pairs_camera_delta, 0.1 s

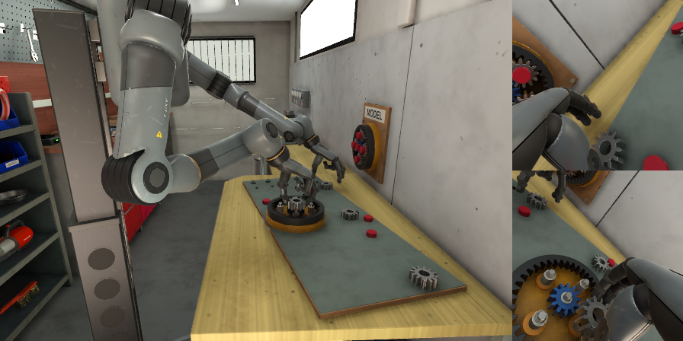R 115 83 861, 1 96 28, 97 -8 21, 40, tips 17 18 123, 26 73 124, 6 76 125, -14 42 56. L 269 28 1159, 2 96 29, -97 -6 24, 82, tips 17 3 124, 28 -96 125, 6 -96 124, -13 -40 66. Base. Camera 1278, -2 -96 -29

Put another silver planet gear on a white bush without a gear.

R: position x=-1 y=+2 z=+1 grip=-14 thumb thumb_x=+2 thumb_y=+19 thumb_z=-4 index index_x=-1 index_y=-9 index_z=-2 middle middle_x=+0 middle_y=-10 middle_z=-3 ring ring_x=+0 ring_y=+0 ring_z=+0 | L: position x=+0 y=+2 z=+0 rotation rx=+0.0 ry=+0.2 rz=+0.1 grip=-7 thumb thumb_x=+0 thumb_y=-4 thumb_z=+0 index index_x=+0 index_y=+3 index_z=+0 middle middle_x=+0 middle_y=+5 middle_z=+1 ring ring_x=+0 ring_y=+0 ring_z=+0
